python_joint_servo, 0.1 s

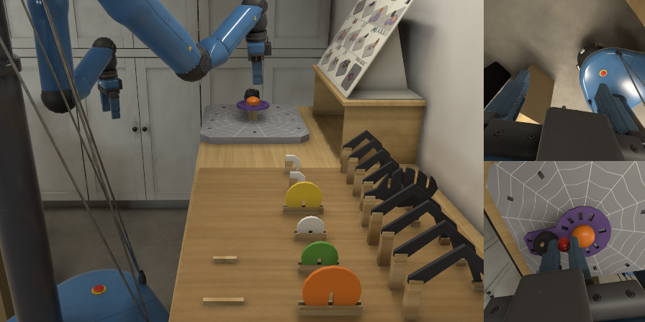R joints -23 42 77 -1 -113 59, 624 13 144, 10 3 -99, -59 -80 -8, 16. L joints 47 -10 123 0 -112 -47, 271 420 -8, 0 1 -100, 0 -100 -1, 94. Torso joints 627. Base. Camera -214 -1185 470, 50 77 -38, 84 -54 1
right.servo_j([-0.402, 0.734, 1.339, -0.010, -1.969, 1.033])
right.gripper.move(0.016)
left.servo_j([0.818, -0.183, 2.150, -0.003, -1.961, -0.821])
left.gripper.move(0.094)
torso.move(0.627)
base.move(0.000, 0.000, 0.000)

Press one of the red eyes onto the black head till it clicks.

right.servo_j([-0.441, 0.883, 1.043, -0.005, -1.920, 1.039])
right.gripper.move(0.000)
left.servo_j([0.819, -0.183, 2.151, -0.003, -1.961, -0.821])
